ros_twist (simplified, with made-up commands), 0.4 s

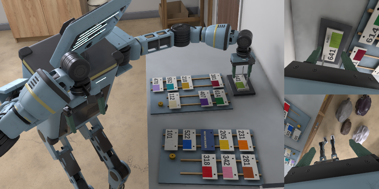R 398 -167 363, 0 0 -100, 0 -100 0, 110. L 416 741 71, 0 0 -100, -69 -73 0, 65. Base. Camera 1186 -592 1088, -61 52 -59, 69 71 -9

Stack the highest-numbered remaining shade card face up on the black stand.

right_twist: {linear: {x: 0.000, y: 0.000, z: 0.000}, angular: {x: 0.00, y: 0.00, z: 0.00}}
right_gripper: {position: 0.110}
left_twist: {linear: {x: -0.006, y: -0.159, z: 0.096}, angular: {x: -0.01, y: 0.00, z: -0.01}}
left_gripper: {position: 0.065}
cmd_vel: {linear: {x: 0.000, y: 0.000}, angular: {z: 0.000}}
